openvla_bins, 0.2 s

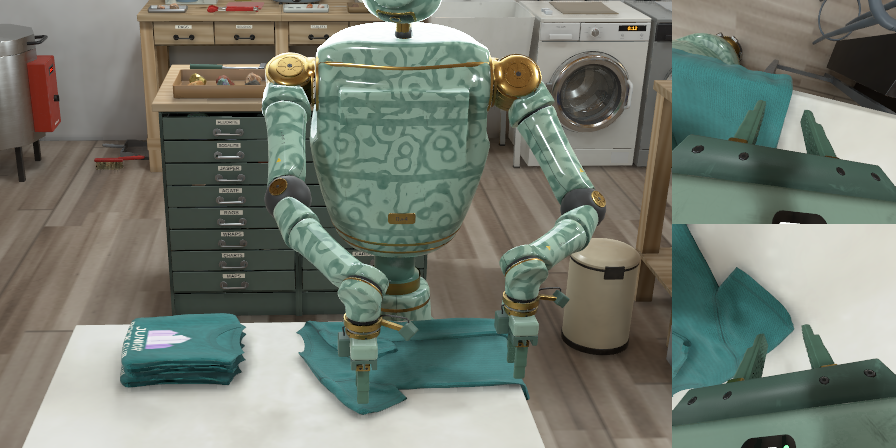R 49 306 1790, 0 92 40, 3 40 -92, 47. L 352 274 1884, 0 92 39, 5 39 -92, 48. Base. Camera 1803, 1 -92 -38

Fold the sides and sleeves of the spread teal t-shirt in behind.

128 128 128 128 128 128 108 128 129 128 128 128 128 111 128 128 128
